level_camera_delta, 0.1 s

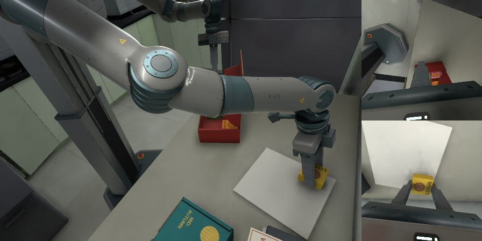R 286 545 332, 18 97 -16, 66 0 75, 59. L 78 456 851, -6 95 -30, 98 0 -19, 0. Base. Camera 585, -12 65 76, 98 18 0

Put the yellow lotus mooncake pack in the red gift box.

R480436504500496500498 L500500500500500500501 B500500500
